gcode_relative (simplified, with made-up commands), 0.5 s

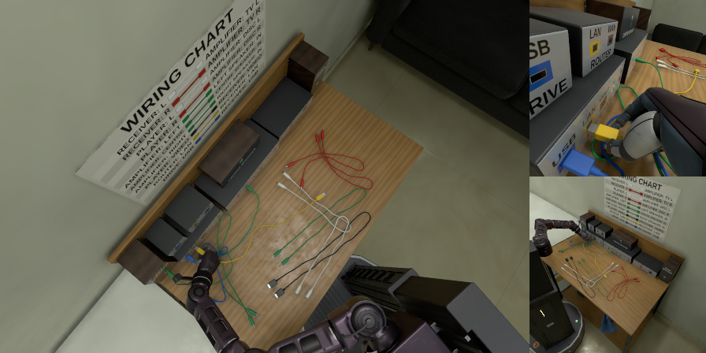R 348 -590 40, 11 -48 -87, -97 -25 2, 5, tips 11 27 104, 13 51 106, 6 38 53, -9 36 48, -18 35 43. Base. Camera 183 -435 1240, -15 -19 -97, -79 61 0

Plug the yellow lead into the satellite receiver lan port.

G91 G1 X1.3 Y-2.7 Z-0.2 A0.0 B0.0 C-1.1 S0.0
M100 (thumb) 2.7 8.4 -4.1
M100 (index) 1.4 -8.2 -3.3
M100 (ring) 0.1 0.0 -0.9
M100 (little) -0.4 0.0 -1.2
